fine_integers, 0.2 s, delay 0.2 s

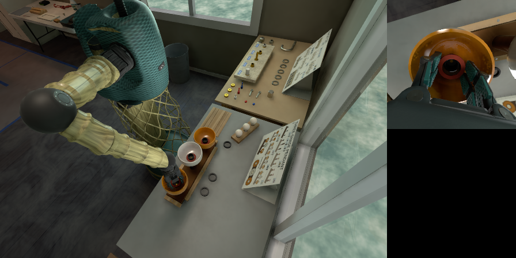R 482 -476 157, 1 -1 -100, 57 82 0, 54. Base. Camera 828 -752 1144, -33 51 -80, 90 43 -10
48153,-47571,15715,9316,29886,-44,5400,0,0,0

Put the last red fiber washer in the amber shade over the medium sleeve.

48082,-47528,14678,10383,29540,-39,4446,-4,3,1
